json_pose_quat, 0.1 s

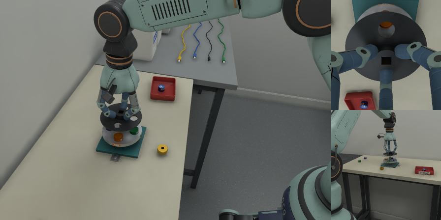R 553 -60 110, 1 0 -100, 88 -48 1, 26, tips 0 -20 146, 18 11 146, -18 11 146. Camera 392 411 547, 7 -76 -65, -98 -16 8
{"arm": {"position": [0.553, -0.060, 0.110], "rotation": [0.003, 0.859, 0.512, 0.004], "gripper": 0.026, "thumb": [0.000, -0.020, 0.146], "index": [0.018, 0.011, 0.146], "middle": [-0.018, 0.011, 0.146]}}

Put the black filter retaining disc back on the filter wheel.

{"arm": {"position": [0.553, -0.060, 0.105], "rotation": [0.003, 0.860, 0.511, 0.004], "gripper": 0.011, "thumb": [0.000, -0.001, 0.136], "index": [-0.006, -0.003, 0.130], "middle": [0.006, -0.003, 0.131]}}
